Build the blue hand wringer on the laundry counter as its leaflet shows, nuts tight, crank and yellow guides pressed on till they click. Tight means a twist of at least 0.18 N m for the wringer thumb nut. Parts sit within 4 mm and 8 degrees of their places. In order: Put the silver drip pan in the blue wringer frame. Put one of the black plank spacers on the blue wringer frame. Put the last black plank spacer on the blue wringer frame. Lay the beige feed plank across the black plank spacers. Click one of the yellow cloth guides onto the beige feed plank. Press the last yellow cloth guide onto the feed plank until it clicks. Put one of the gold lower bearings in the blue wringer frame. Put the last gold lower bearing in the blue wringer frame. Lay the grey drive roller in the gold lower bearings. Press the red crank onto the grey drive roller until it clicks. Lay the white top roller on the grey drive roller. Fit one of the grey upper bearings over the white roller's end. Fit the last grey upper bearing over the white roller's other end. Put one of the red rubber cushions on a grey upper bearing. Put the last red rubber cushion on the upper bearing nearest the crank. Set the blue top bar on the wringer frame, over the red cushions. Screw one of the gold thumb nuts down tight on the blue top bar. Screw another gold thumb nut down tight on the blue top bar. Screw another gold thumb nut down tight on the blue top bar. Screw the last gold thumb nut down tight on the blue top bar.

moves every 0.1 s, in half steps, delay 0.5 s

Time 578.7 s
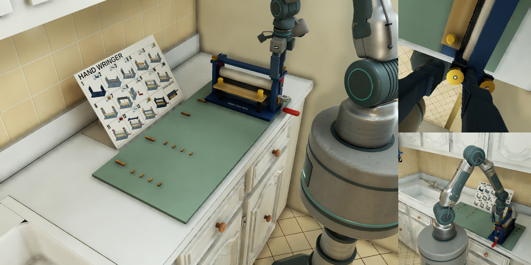C537 R577662566501600504528495596033e600524509

R492502487500386500500
R493502485500386500500
R497500483499386502500
R499500482499386502500
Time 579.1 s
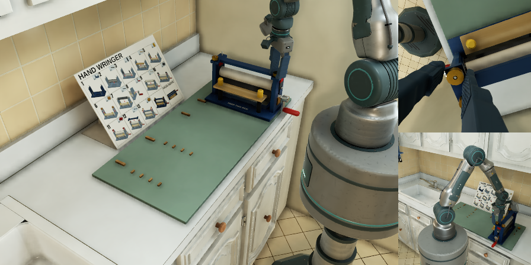C537 R574662566497600504445495583033e600524509

R503500482499386502500
R506500482500386500500
R511500485500386500500
R512500487500386500500
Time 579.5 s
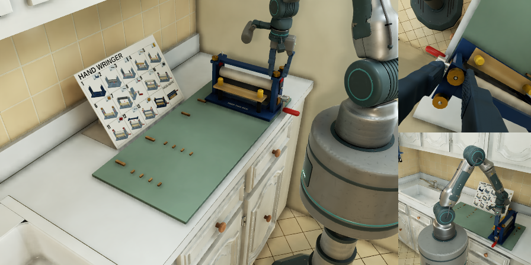C537 R572662563495600500401495514033e600524509

R514502491500386500500
R516502492500386500500
R516500495498386499500
R517500497498386499500
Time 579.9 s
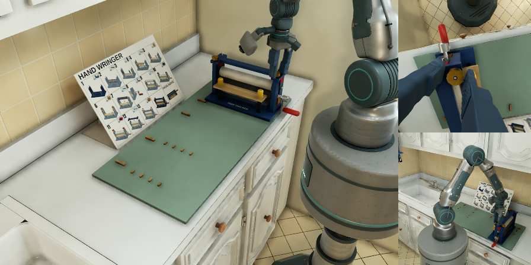C537 R573662560496600496418495442033e600524508

R516500502500386500500
R514500505500394500487
R508500506501434498500
R500502503501484498500
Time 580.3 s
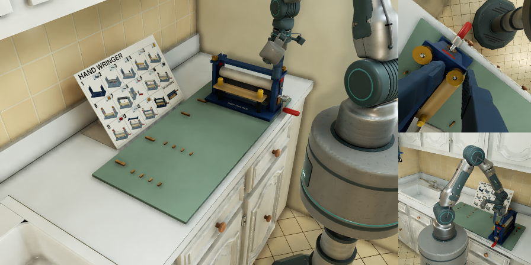C537 R576662558500600494501494400033e600524508

R495502496500544500500
R492502494500592500500
R489502495500612500500
R488502496500616500493
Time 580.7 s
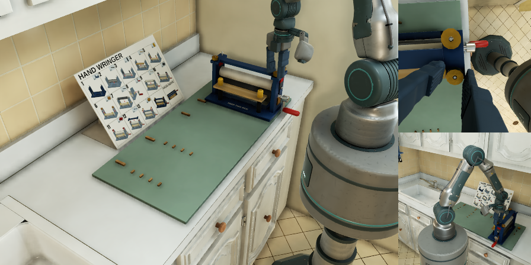C537 R578661559503600495564494423032e601524508

R488502499500616500504
R489502502502614501500
R491502506500614503500
R492502507500614503500
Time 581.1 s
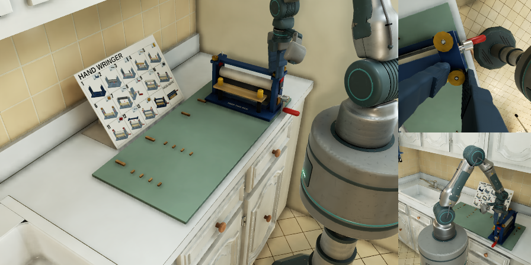C537 R577662559502600494528494404026e600524508

R496502509502614501500
R497502510502614501500
R500502510500614500500
R505502511500614500500
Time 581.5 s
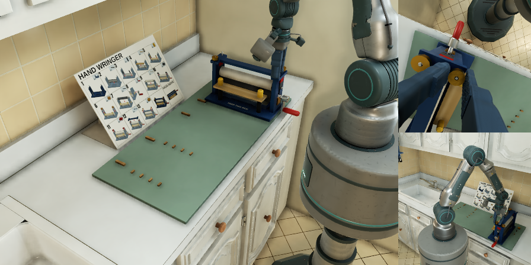C537 R574662560498600495437494423026e600524509

R507502510501614498500
R509502509501614498500
R511502508501614498500
R514502505501614498500
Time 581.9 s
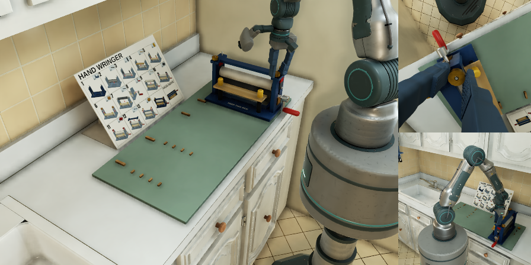C537 R572662562495600498400495497026e600524509

R515500503501614498500
R516500499501614498500
R517500497500614500500
R516502495500614500500
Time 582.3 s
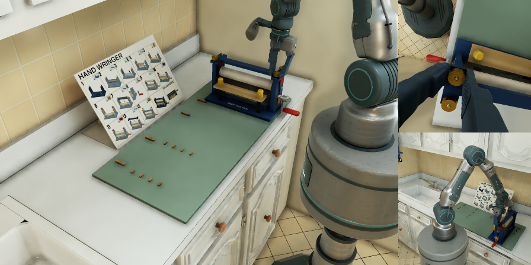C537 R573662565496600502432495573026e600524509

R514500491498614499500
R513500489498606499510
R510500493498566499508
R508500499498516499500
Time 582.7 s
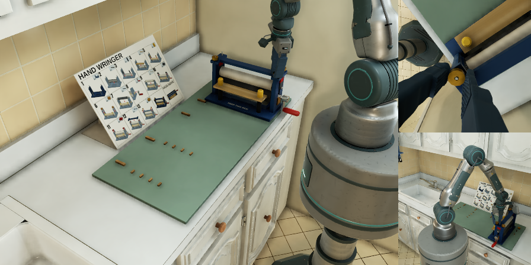C537 R576662566500600505511495599025e601524508

R499500504500456500500
R491502506500410500500
R488502503500390500500
R486500502500386500500
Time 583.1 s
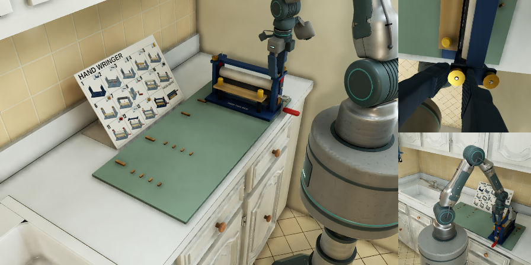C537 R578662565503600504573495568029e601524508

R486500499502386501500
R486500495502388501500
R489500492500388500500
R488500489500386500500
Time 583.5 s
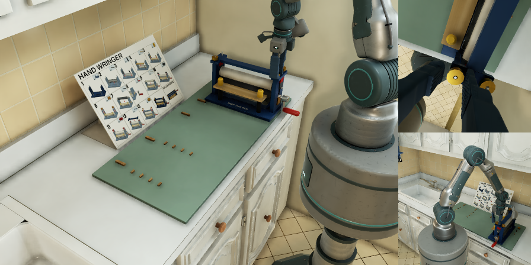C537 R577662566501600504529496596034e600524509

R491500486499386502500
R493500485500388503500
R496500485500388503500
R500500483500388500500
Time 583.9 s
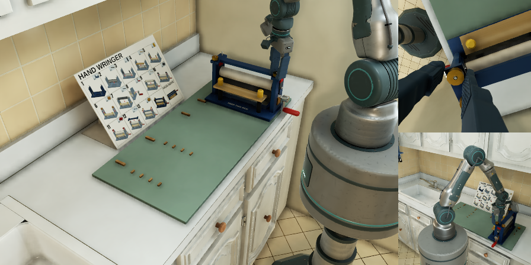C537 R574662566497600504447496585034e600524509

R503500482500388500500
R506502482500386500500
R509502484500386500500
R512500487498388499500
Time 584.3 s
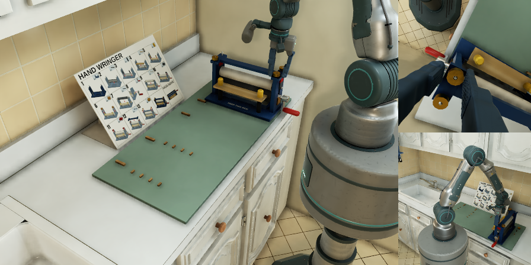C537 R572662563495600500402495516034e600524509

R514500488498388499500
R514500491500388500500
R516500495500388500500
R518500499498388499500
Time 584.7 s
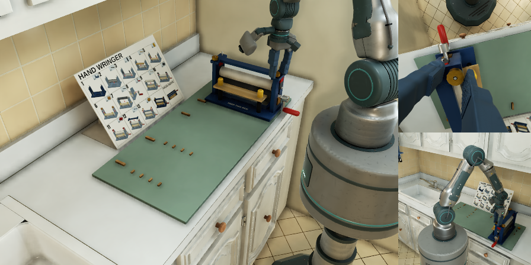C537 R573662560496600497416495445034e600524508

R516502502498388499500
R514502505500388500500
R514500508500388500500
R513500509501386498500
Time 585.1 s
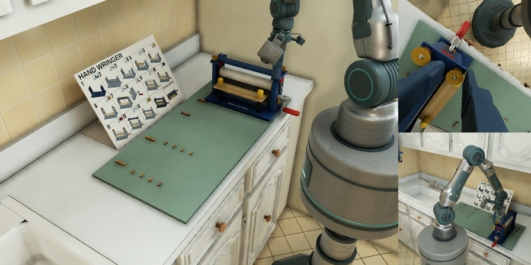C537 R576662558500600495496495400034e600524508

R509500511501386498500
R505500511500396500500
R502500507500436500500
R504502501503476500500
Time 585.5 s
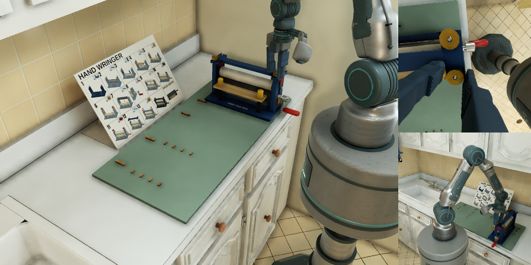C537 R579662560504600496572494430034e601524508

hold
R501500498500502500500
hold
hold
